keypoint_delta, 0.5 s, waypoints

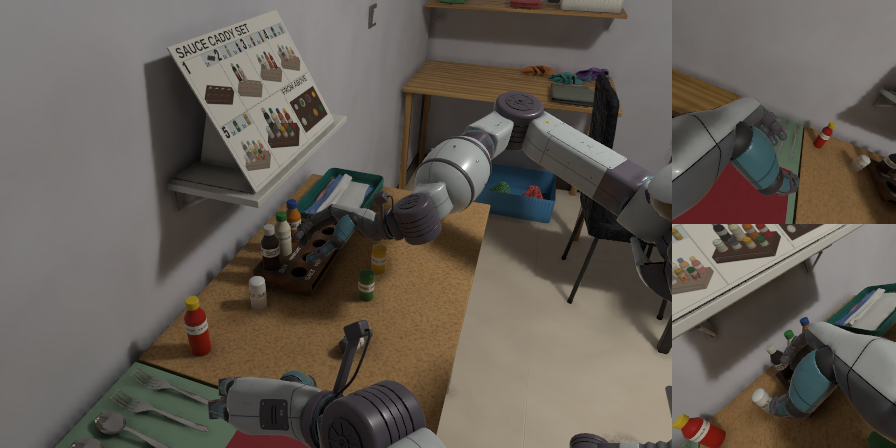R -61 628 903, -80 52 -28, -33 0 94, 65, tips 21 15 153, 30 100 155, 6 101 155. L -98 583 482, -9 66 74, 99 -1 13, 64, tips 22 -15 153, 30 -100 155, 5 -100 154. Base. Camera 768, 0 53 85, 100 0 0

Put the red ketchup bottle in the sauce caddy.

R413516367486501516502501521t500500500i500500500 L500500500496500499505500500t500500500m500500500 B500500500
